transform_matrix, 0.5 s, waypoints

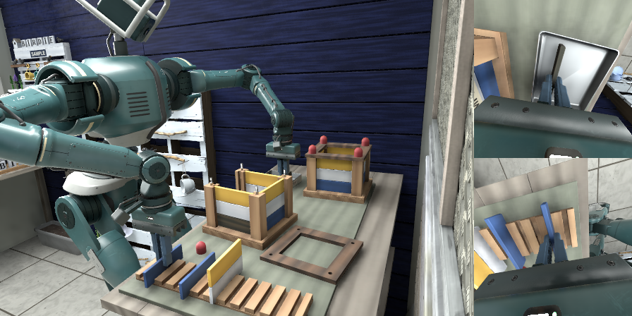R 345 -270 49, 1 0 -100, -100 -1 -1, 7. L 397 329 48, 0 1 -100, -100 9 0, 7. Base. Camera 820 -773 451, -47 84 -27, 88 47 -6
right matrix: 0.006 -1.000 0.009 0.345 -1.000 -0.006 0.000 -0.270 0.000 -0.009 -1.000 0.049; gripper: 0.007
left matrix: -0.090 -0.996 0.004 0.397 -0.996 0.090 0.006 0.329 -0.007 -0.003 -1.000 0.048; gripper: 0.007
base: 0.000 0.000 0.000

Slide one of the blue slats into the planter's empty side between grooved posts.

right matrix: 0.006 -1.000 0.009 0.345 -1.000 -0.006 0.000 -0.270 0.000 -0.009 -1.000 0.105; gripper: 0.000
left matrix: -0.056 -0.998 0.002 0.398 -0.998 0.056 0.006 0.325 -0.007 -0.002 -1.000 0.068; gripper: 0.026
